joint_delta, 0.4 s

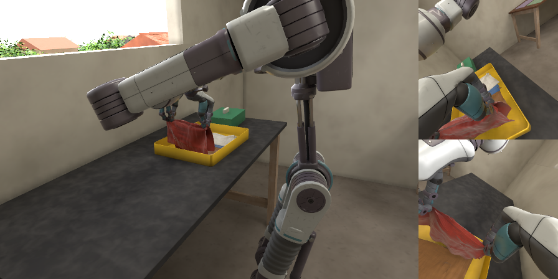R joints 45 66 -46 102 100 -66 -54, 566 -336 181, -1 0 -100, 24 97 0, 0, tips 18 43 152, 27 59 153, 6 63 153. L joints 74 10 -90 107 73 -56 -9, 372 -290 180, -1 0 -100, 24 97 0, 0, tips 20 -45 153, 30 -61 154, 6 -59 152. Torso joints 570. Base. Camera -16 906 565, 28 -90 -35, -96 -29 -3

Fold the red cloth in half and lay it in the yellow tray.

R477499499480502516468500t506520493i502486494m500495498 L480486486475480514493500t504476491i499516493m500504498
